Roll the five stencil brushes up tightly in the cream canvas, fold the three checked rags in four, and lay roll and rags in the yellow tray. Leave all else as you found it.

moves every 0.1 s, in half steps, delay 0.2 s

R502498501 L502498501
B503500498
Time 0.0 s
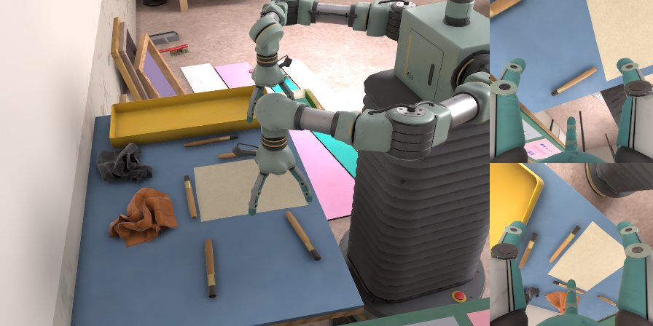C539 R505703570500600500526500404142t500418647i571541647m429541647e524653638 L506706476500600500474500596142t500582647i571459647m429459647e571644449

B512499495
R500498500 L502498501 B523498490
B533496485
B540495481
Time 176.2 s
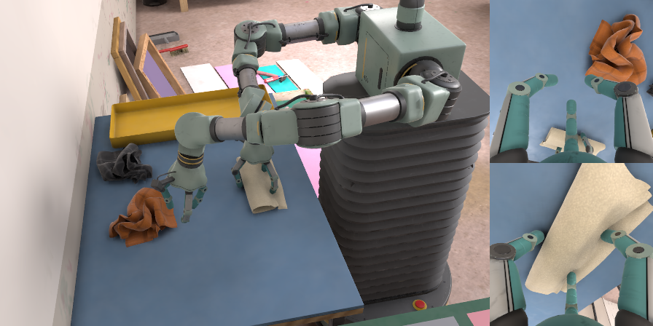C539 R495738526500600500598500520097t500445647i550529647m451529647e495658593 L447714474477597496407479531049t500532647i528484646m472484646e527640455

Rt500502500i496498500m504498500
Rt500503500i496498500m504498500
Rt500503500i496497500m504498500
Rt500504500i496497500m504498500
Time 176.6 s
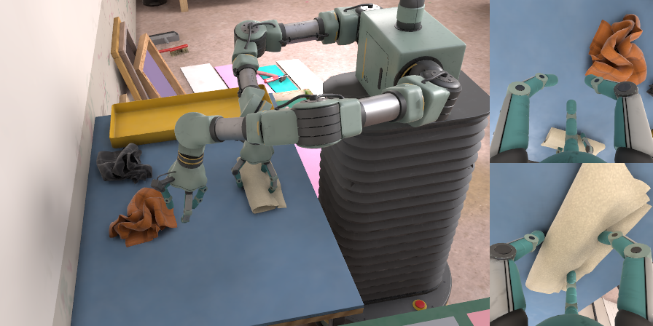C539 R495738526500600500598500520090t500446647i545526647m455526647e495658593 L447714474477597496407479531049t500532647i528484646m472484646e527640455

Rt500505500i496497500m504497500
Rt500505500i496497500m504497500
Rt500505500i496498500m504497500
Rt500505500i496498500m504497500
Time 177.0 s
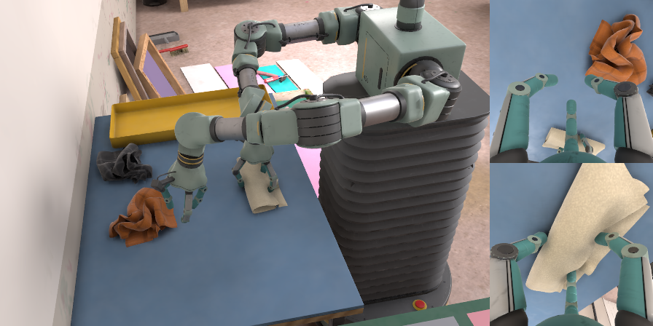C539 R495738526500600500598500520080t500451647i541524647m459524647e495658593 L447714474477597496407479531049t500532647i528484646m472484646e527640455

Rt500505500i496497500m505497500
Rt500505500i496497500
Rt500500499i496497500m504497500
Ri496497500m504497500
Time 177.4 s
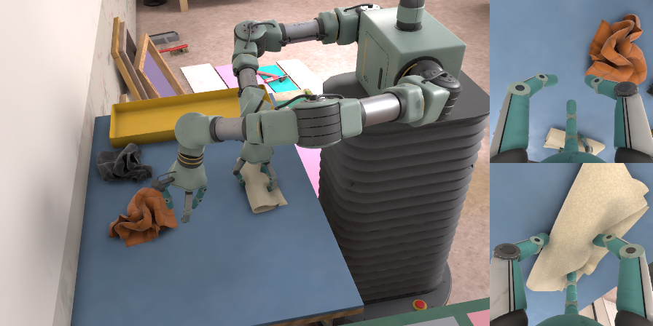C539 R495738526500600500598500520074t500454647i538523647m462523647e495657593 L447714474477597496407479531049t500532647i528484646m472484646e527640455

Ri496497500m504496500
Ri496497499m505496499
Rt500500501i496497500
Ri496497500m505496500
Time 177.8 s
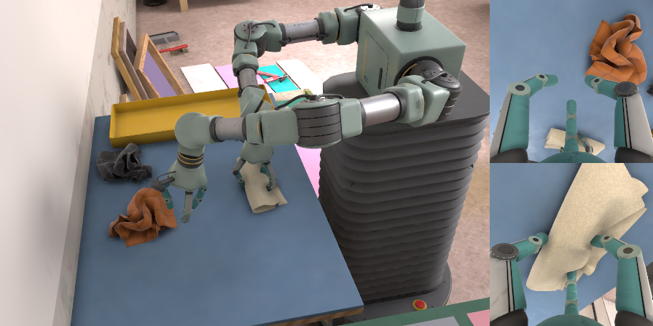C539 R495738526500600500598500520071t500452646i535521647m465521647e495657593 L447714474477597496407479531049t500532647i528484646m472484646e527640455

Ri496497500
Rt500501500i496497500m504497500
Rt500500499i495497500m505496500
Ri495496499m505496499
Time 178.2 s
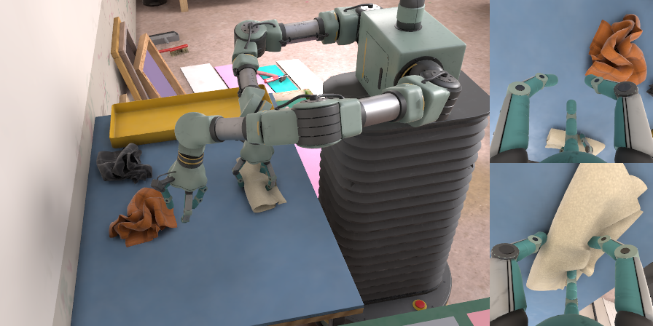C539 R495737526500600500598500520067t500450647i531519647m468520647e495657593 L447714474477597496407479531049t500532647i528484646m472484646e527640455

Ri495496500m505496500
Rt500501500i495496499m506496499
Rt500501500
Ri495496499m506496499
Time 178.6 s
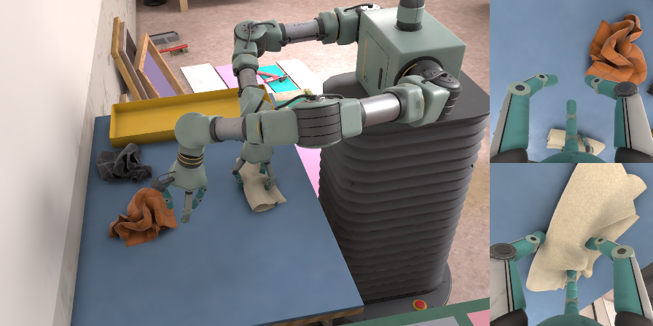C539 R495738526500600500598500520063t500448646i527517647m470518647e495657593 L447714474477597496407479531049t500532647i528484646m472484646e527640455

Rm505496500
Rt500501500i496497500m504496500
Ri496496500m505496500
Rm505496499
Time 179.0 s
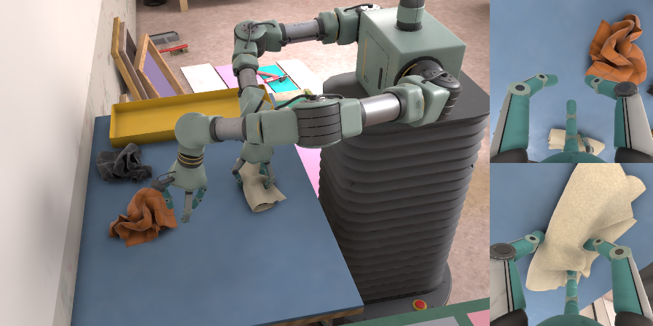C539 R495738526500600500598500520058t500446646i524515647m476515647e495657593 L447714474477597496407479531049t500532647i528484646m472484646e527640455

Rt500501500i495496499m506496499
Ri495496499m506496499
Rt500501500i495496499m505496499
Ri495496499m500498499
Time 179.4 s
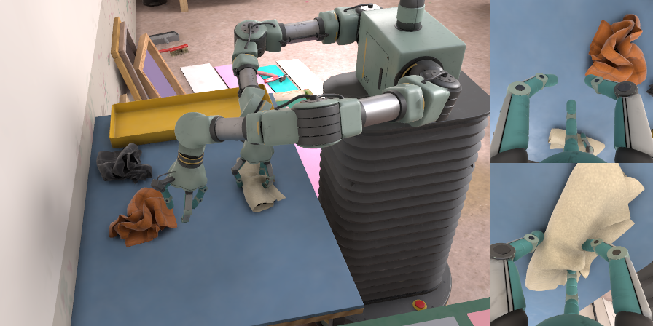C539 R495737526500600500598500520054t500445646i522514647m480513647e495657593 L447714474477597496407479531049t500532647i528484646m472484646e527640455

Ri495496499
Ri495496500
Ri495496499
Ri494495499
Ri494494499
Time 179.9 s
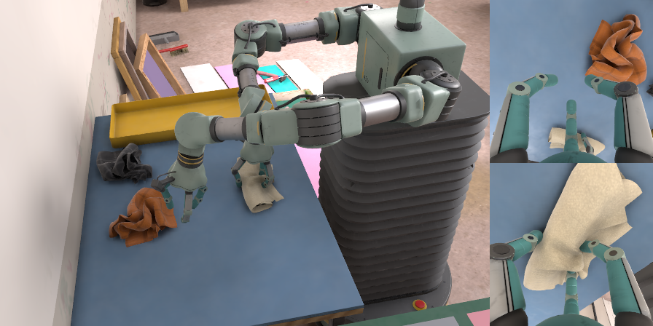C539 R495737526500600500598500520051t500444646i518512648m481512646e495657593 L447714474477597496407479531049t500532647i528484646m472484646e527640455

Ri494494499
Ri494494498
Rt500502500i493494498
Ri493494498
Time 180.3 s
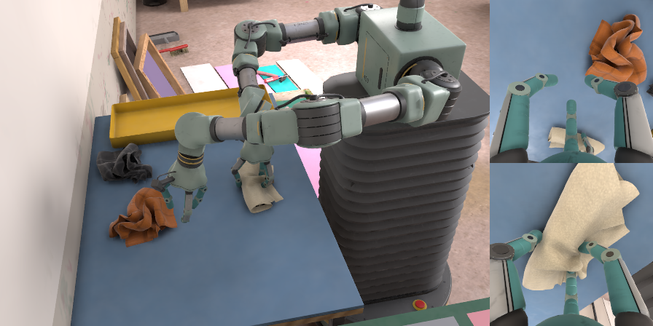C539 R495737526500600500598500520050t500443646i515511648m481511646e495657593 L447714474477597496407479531049t500532647i528484646m472484646e527640455

Rm500501500
Ri494493498
Ri494493499
hold
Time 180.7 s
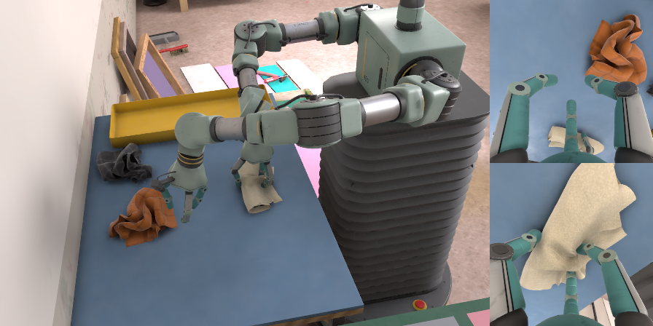C539 R495737526500600500598500520048t500442646i511510648m481511646e495657593 L447714474477597496407479531049t500532647i528484646m472484646e527640455

Ri494493498
Ri493492498
Rt500503501i493492498
Ri493492498
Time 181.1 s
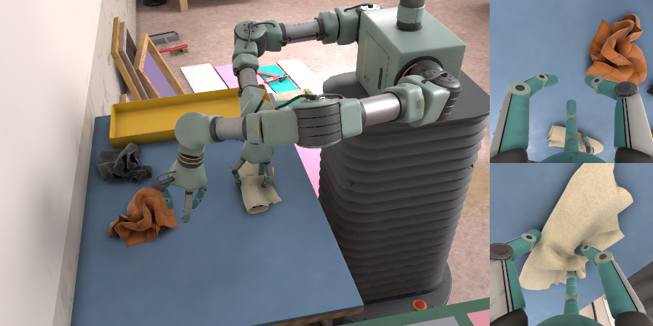C539 R495737526500600500598500520046t500441646i508508649m480512646e495657593 L448714474477597496407479531049t500532647i528484646m472484646e527640455

Rt500508500i493493494m505497498
Rt500514500i489490491m510494496
Rt500517500i486489489m514492494
Rt500513499
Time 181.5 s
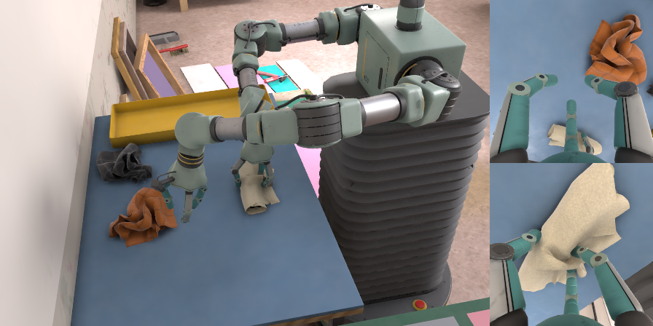C539 R495737526500600500598500520037t500444646i501504646m483510645e495657593 L447714474477597496407479531049t500532647i528484646m472484646e527640455

Rt500513499m511494495
Ri489491492
hold
hold
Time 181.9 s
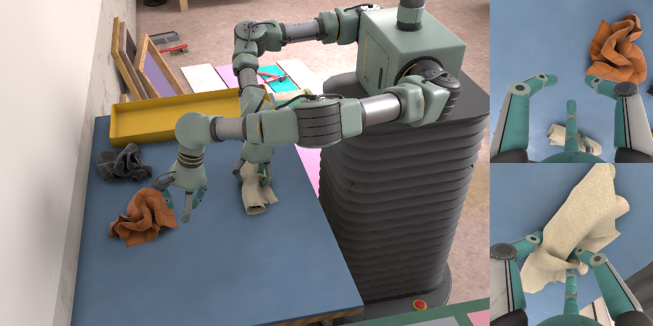C539 R495737526500600500598500520032t500448646i499502645m485508645e495657593 L448714474477597496407479531049t500532647i528484646m472484646e527640455

hold
Rm512494495
hold
hold
Rt500513499
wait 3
Rt500512499i493493494m509496496
Rt500507500i513505502m494504501
R501502503499500502500t500501500i534517504m476515503
R501500503t500497500i545523502m468519502
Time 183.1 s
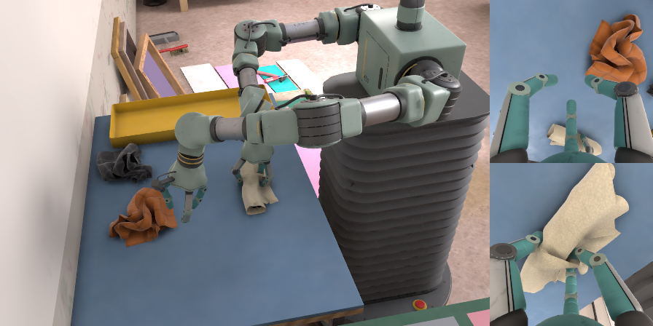C539 R495737526500600500598500520032t500448647i499502645m485508645e495657593 L448714474477597496407479531049t500532647i528484646m472484646e527640455

R501498503500500504500t500495500i543522498
Ri535519495
R502500501t500499500i519510496
R502500501499500502500i502501500
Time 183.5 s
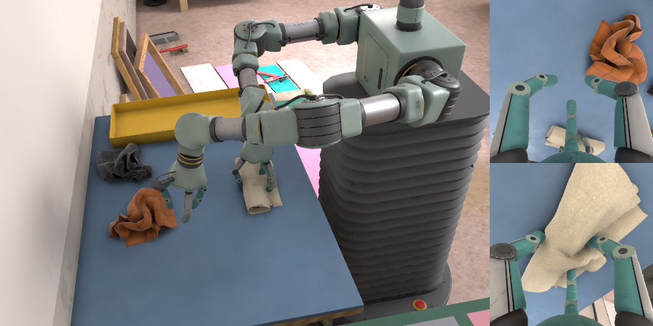C539 R495738526499600500598501520082t500446647i538522648m458524648e495657594 L447714474477597496407479531049t500532647i528484646m472484646e527640455

R502500501498500504500i494497502
R501500503i493496502
R501500503500500504500m499500500
R501502503t500502500i496498501m503497500
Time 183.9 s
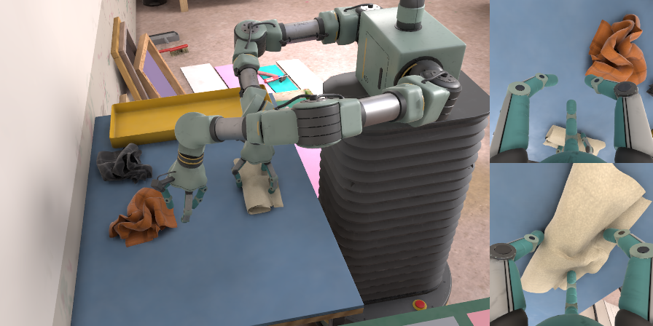C539 R495738526497600500598503520096t500445647i552530646m454527647e495657593 L447714474477597496407479531049t500532647i528484646m472484646e527640455

Rt500507500i491495500m510494499
R501502503501502503500t500512499i485492499m515491498
R501500503500502504500i487493499m512493499
Rt500508499m508495499
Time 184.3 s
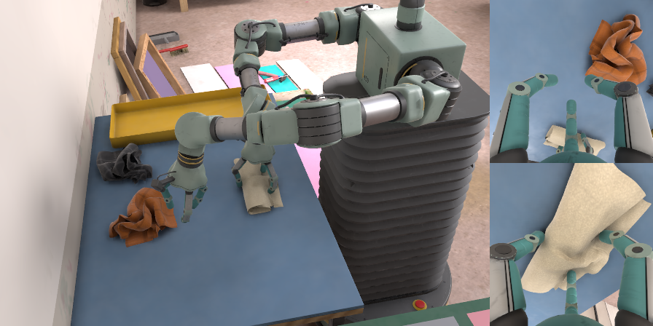C539 R495738526495600499598505520089t500448647i547527646m456525646e495657593 L448714474477597496407479531049t500532647i528484646m472484646e527640455

R502500501498500504500t500506500i495497500m504497500
Ri498498500
Rt500504500m501499501
Ri499499501m500499501
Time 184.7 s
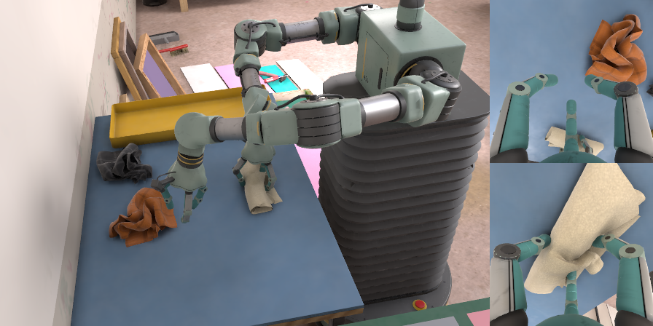C539 R495738526494600499598506519065t500457646i536521646m468519645e495657593 L447714474477597496407479531049t500532647i528484646m472484646e527640455

Ri500499501m500500501 L502496501
Rt500503500
Rm499500500
R501500503
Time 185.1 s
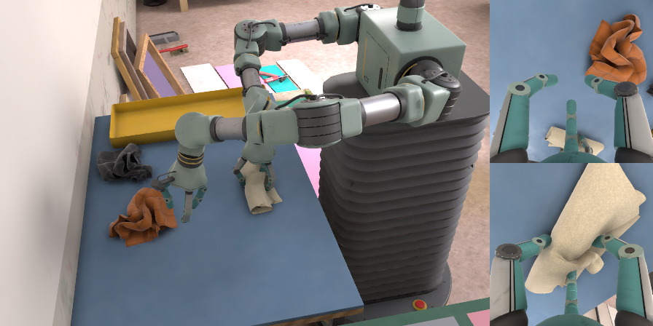C539 R495738526493600499598507519065t500457646i536521646m468519646e495657593 L447714474477597496407479531049t500532647i528484646m472484646e527640455

hold
hold
Rt500502500
Ri501499500
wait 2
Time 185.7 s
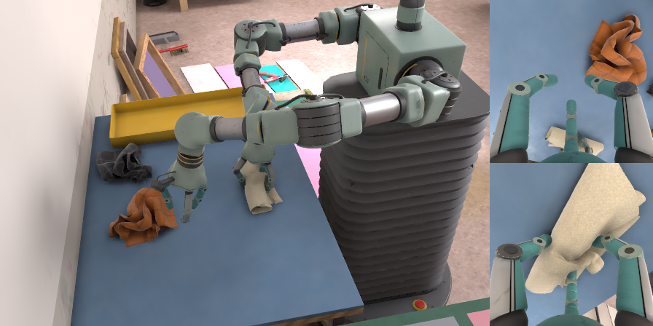C539 R494738526493600499598507519065t500458647i535522646m467520646e495657593 L447714474477597496407479531049t500532647i528484646m472484646e527640455

hold
hold
hold
R501502503
hold
hold
R503500504
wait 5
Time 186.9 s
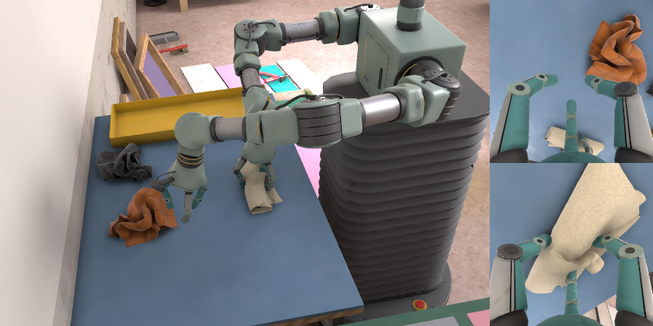C539 R494738526493600499598507519065t500458647i536522646m468520646e495657593 L447714474477597496407479531049t500532647i528484646m472484646e527640455

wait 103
R502500501t500499500i503500501m497501501
R499500502t500490501i511505502m488506502
Rt500479500i520510501m478512501
R499502502t500477499i521512500m476513500
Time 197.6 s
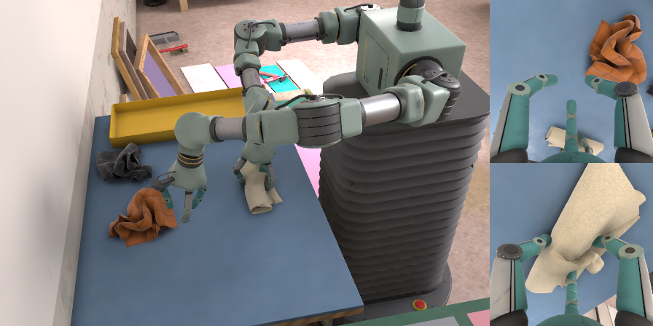C539 R494738526493600499598507519066t500457647i536522646m467520646e495657593 L447714474477597496407479531049t500532647i528484646m472484646e527640455

R499504502t500485499i518511499m478512499
R499502502i513508498m483509498
Ri509505498m488507497
R499500502500500500500
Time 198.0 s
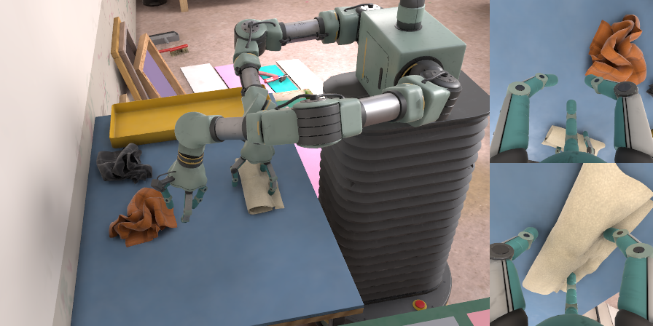C539 R494737526493600499598507519109t500436647i554531647m448530647e495657593 L447714474477597496407479531049t500532647i528484646m472484646e527640455

Ri503501499
R499498502i499499500m501499500
R499500502i495497501m506496502
hold
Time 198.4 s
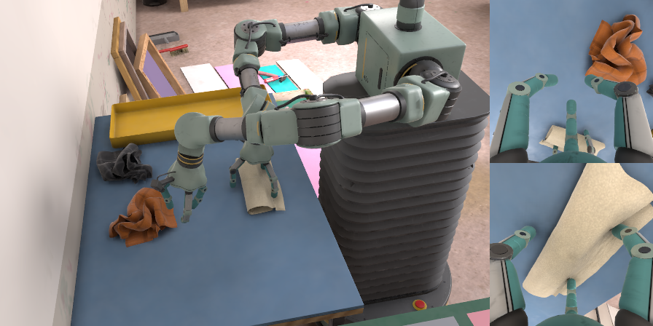C539 R493738526494600499598506519129t500432647i564537645m434538645e495657593 L447714474477597496407479531049t500532647i528484646m472484646e527640455

R499502502i495497501m505497501
R497502501500500500500i495497501m505497501
hold
R496500503500500500500m505498502
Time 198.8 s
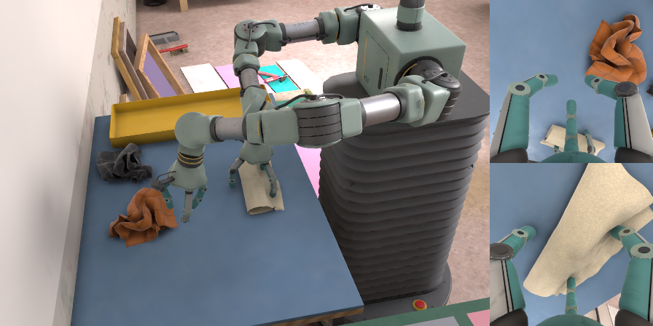C539 R493738526494600499598506519125t500432647i562536646m438536646e495657593 L448714474477597496407479531049t500532647i528484646m472484646e527640455

R496500503i496497502m505497502
R496500503500500500500
hold
R499502502i497498501
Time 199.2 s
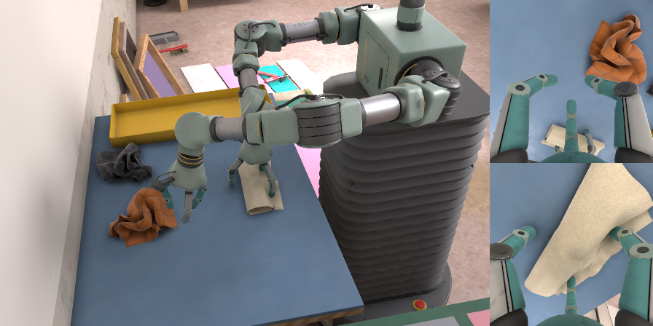C539 R492738525495600499598505519121t500432647i559534646m440535646e495657593 L447714474477597496407479531049t500532647i528484646m472484646e527640455

R498502504
R498500504m503498500
hold
Ri498498500
Rm501499500
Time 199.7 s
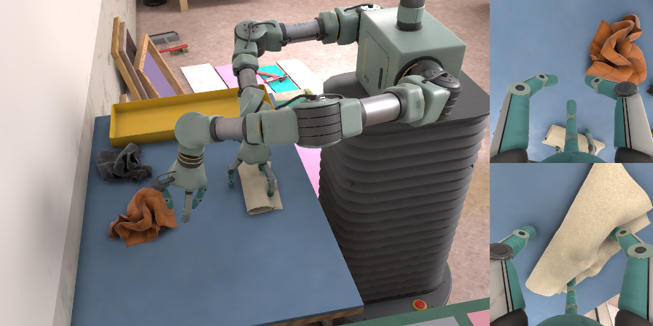C539 R492738525495600499598505519119t500432647i558534647m442534647e495657593 L447714474477597496407479531049t500532647i528484646m472484646e527640455

Ri499498500m500499500
hold
Ri500499500
Rm499500500
hold
Ri500499500
Ri501500500m499500500
Rm498500500
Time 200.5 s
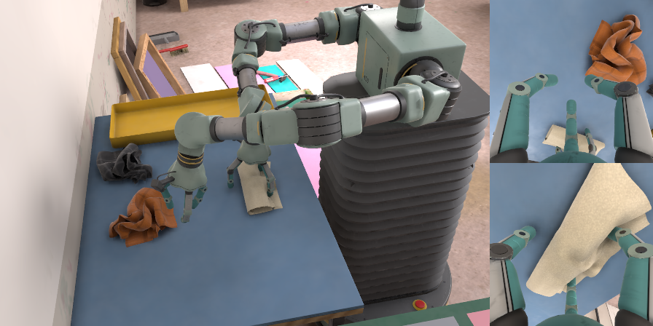C539 R492738526495600499598505519117t500432647i558533647m443533647e495657593 L447714474477597496407479531049t500532647i528484646m472484646e527640455

hold
Ri501500500m498501500
hold
Ri501500500
hold
Ri501500500
Rt500502500
Rt500511502
hold
Rt500511501
Rt500511501
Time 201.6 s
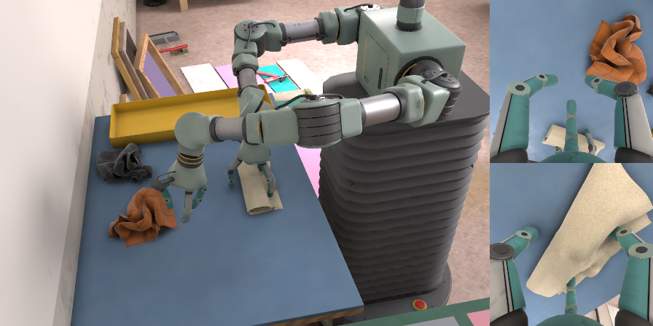C539 R492738526495600499598505519116t500439648i559534647m441534647e495657593 L447714474477597496407479531049t500532647i528484646m472484646e527640455

Rt500511500
Rt500511500
Rt500511499
Rt500510499
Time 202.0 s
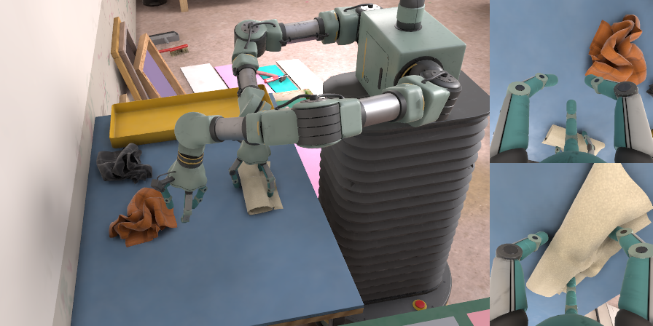C539 R492738526495600499598505519106t500452649i559534647m441534647e495657593 L447714474477597496407479531049t500532647i528484646m472484646e527640455

Rt500509499
Rt500507499
hold
Rt500503499
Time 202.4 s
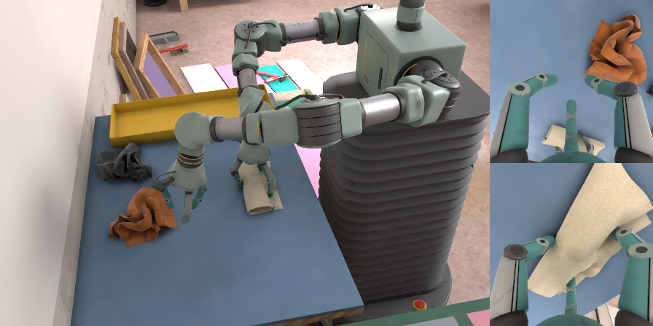C539 R492738526495600499598505519099t500464648i559534647m441534647e495657593 L447714474477597496407479531049t500532647i528484646m472484646e527640455

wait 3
Rt500502499
Rt500504498
hold
Rt500505498
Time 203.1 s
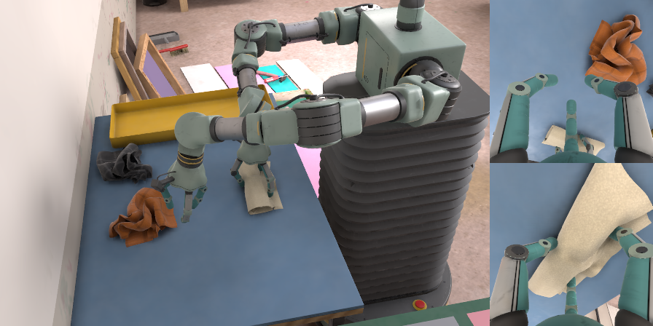C539 R492738526495600499598505519097t500467647i559534647m441534647e495657593 L447714474477597496407479531049t500532647i528484646m472484646e527640455

R504500502t500505499
hold
Rt500504500
Rt500503500
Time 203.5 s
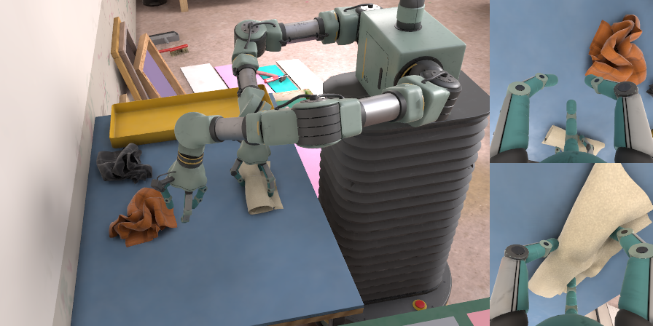C539 R492738525495600499598505519096t500470646i560535646m440535646e495657593 L447714474477597496407479531049t500532647i528484646m472484646e527640455

Rt500502500
Rt500501500
Rt500502502
hold
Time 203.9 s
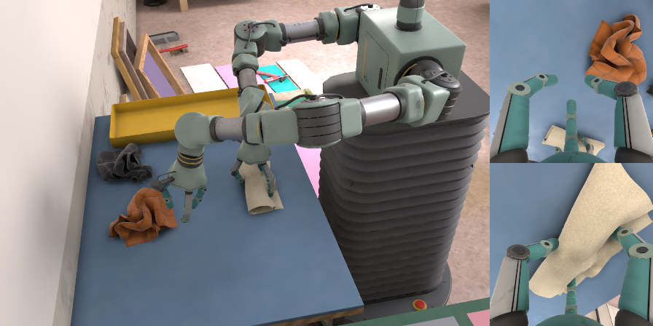C539 R492738525494600499598506519096t500470646i560535646m440535646e495657593 L447714474477597496407479531049t500532647i528484646m472484646e527640455

Rt500503501
Rt500504500
hold
hold
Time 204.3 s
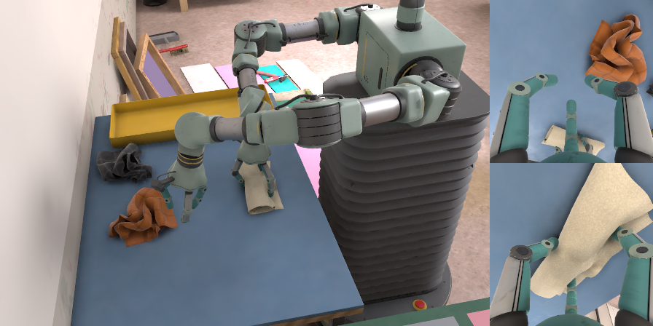C539 R492738525494600499598506519097t500469649i560535646m440535646e495657593 L447714474477597496407479531049t500532647i528484646m472484646e527640455

hold
hold
hold
hold
Rt500504501
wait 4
Rm500498500
hold
hold
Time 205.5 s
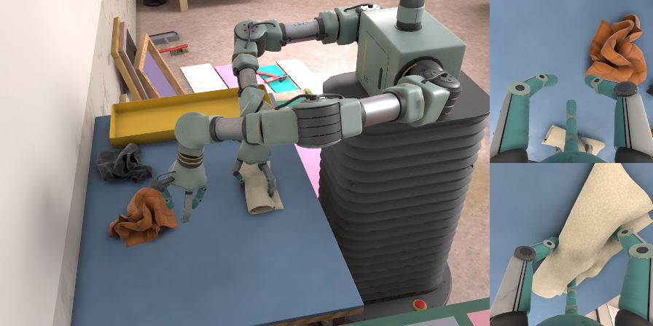C539 R492738525494600499598506519097t500470651i560535646m440535646e495657593 L447714474477597496407479531049t500532647i528484646m472484646e527640455

hold
R503496504
R503494504
R503490504
R504486502
R502482501t500504500
R502480501
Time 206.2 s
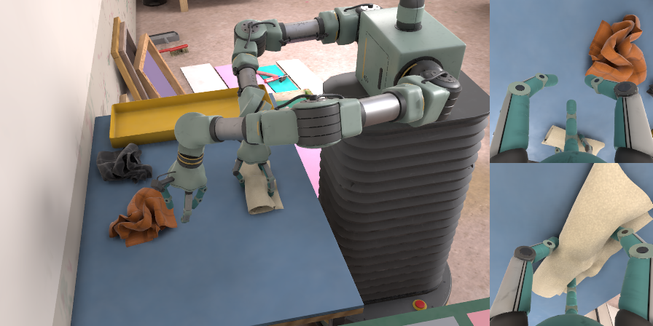C539 R492737526494600499598506519097t500470651i560535646m440535646e495657593 L447714474477597496407479531049t500532647i528484646m472484646e527640455

R501478503
R501478503
R501478503
R504478502
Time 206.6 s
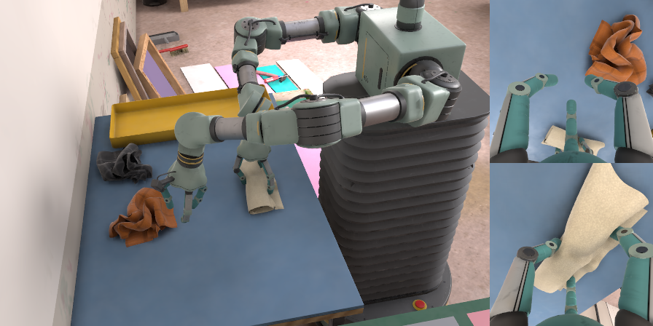C539 R492734525495600499598505519093t500474651i560534647m440534646e495655593 L447714474477597496407479531049t500532647i528484646m472484646e527640455

R504478502
R502478501
R501480503
R501486503
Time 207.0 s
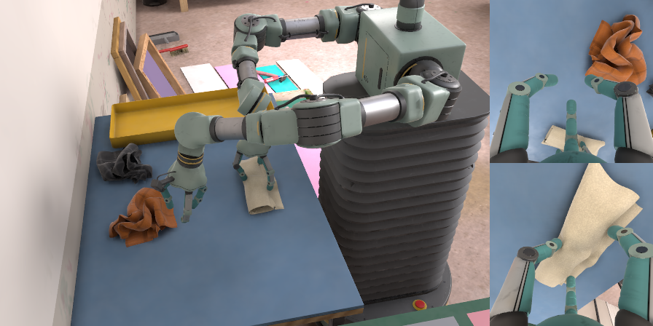C539 R492731526495600499598505519093t500474651i560534647m440534646e495652594 L447714474477597496407479531049t500532647i528484646m472484646e527640455

hold
hold
R516496504499500497500
R531494506501500494500
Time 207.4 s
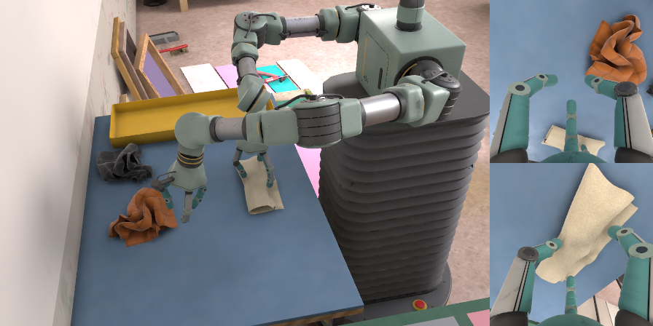C539 R492729526495600499598505519093t500474651i560534647m440534646e495651594 L447714474477597496407479531049t500532647i528484646m472484646e527640455

R539492508502502492500
R537492507502502492500
R527492505
hold
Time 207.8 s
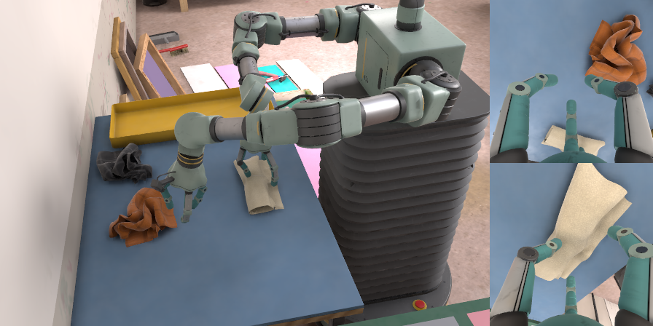C539 R496728526497600500598503519093t500474651i560534647m440534646e495651594 L447714474477597496407479531049t500532647i528484646m472484646e527640455

hold
R501498503
hold
hold
hold
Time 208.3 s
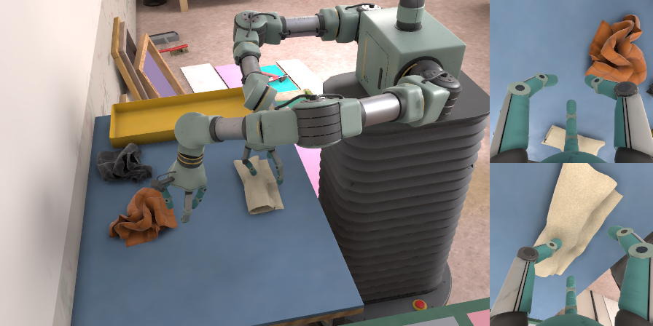C539 R499727526500600500598500518093t500474651i560534647m440534646e495650594 L447714474477597496407479531049t500532647i528484646m472484646e527640455

Rt500496498i492496501m508497501
Rt500494500
Rt500489502i492496501m508496501
Rt500489502i492496501m507496501
Rt500489501i493496500m507496500
Rt500489500i493496500m507496500
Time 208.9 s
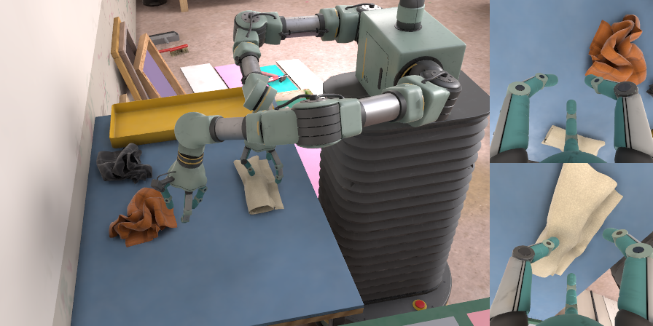C539 R499727527500600500598500518087t500467651i552530647m447531647e495650594 L447714474477597496407479531049t500532647i528484646m472484646e527640455

Rt500489500i493496500m507496500
Rt500489500i494496500m506496500
Rt500489499i494496500m506497500
Rt500489499i495497500m505497500
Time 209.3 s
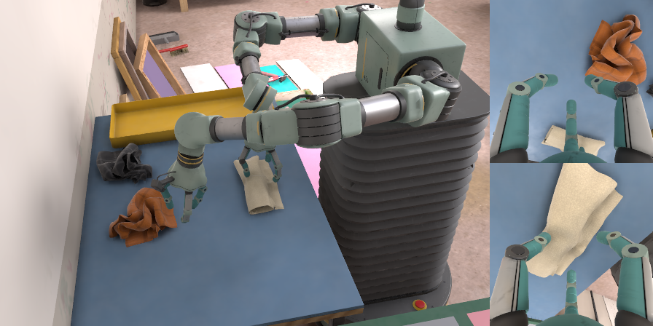C539 R499727527500600500598500518084t500453652i544526648m455526648e495650594 L447714474477597496407479531049t500532647i528484646m472484646e527640455

Rt500489498i495497500m505497500
Rt500489498i495497500m505497500
Rt500491498i495497500m504497500
Rt500492499i492496500m508495500
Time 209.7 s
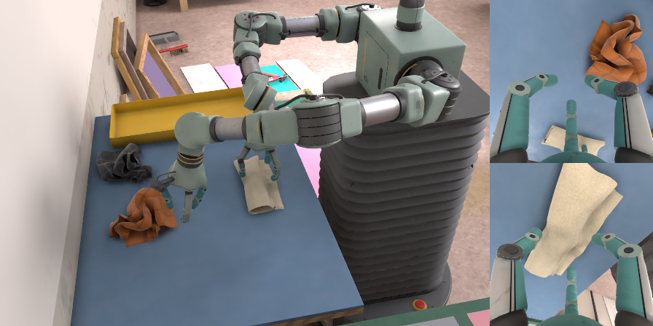C539 R499727527500600500598500518083t500439651i538522648m462522648e495650594 L447714474477597496407479531049t500532647i528484646m472484646e527640455

R501502503i492496500m508496500
R501506503t500495500i492495500m508496500
R503512504t500495500i492495500m508496500
R504516502t500495499i492495499m508495499
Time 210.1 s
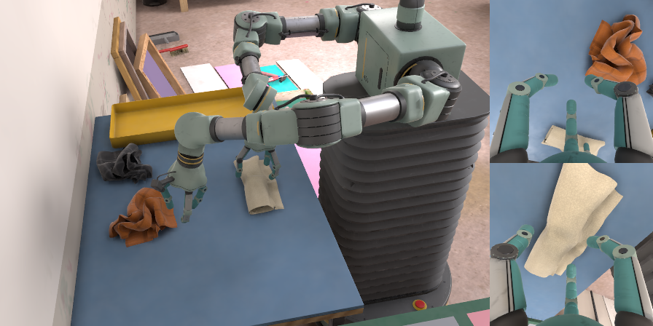C539 R499728527500600500598500518078t500428649i530517648m469518648e495651594 L447714474477597496407479531049t500532647i528484646m472484646e527640455

R504520502t500493498i493496499m508495499
R502524501498500499500t500493498
R502524501
R501526503t500495499
